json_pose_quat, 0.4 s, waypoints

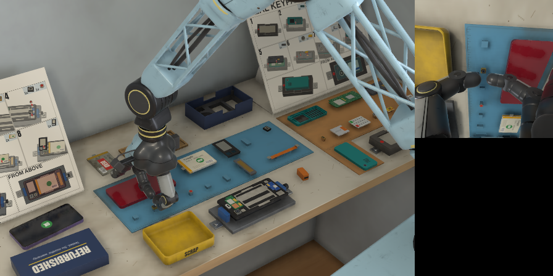R 669 210 885, 1 0 -100, 99 -10 1, 8, tips 0 -17 158, 30 122 159, 0 15 160, -30 123 159. Camera -302 940 1872, 61 -56 -56, -67 -74 1
{"arm": {"position": [0.669, 0.210, 0.885], "rotation": [0.003, 0.743, 0.669, 0.005], "gripper": 0.008, "thumb": [0.000, -0.017, 0.158], "index": [0.030, 0.122, 0.159], "middle": [0.000, 0.015, 0.160], "ring": [-0.030, 0.123, 0.159]}}

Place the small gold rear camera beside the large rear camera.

{"arm": {"position": [0.669, 0.210, 0.867], "index": [0.030, 0.125, 0.156], "middle": [0.000, 0.014, 0.160], "ring": [-0.030, 0.126, 0.156]}}
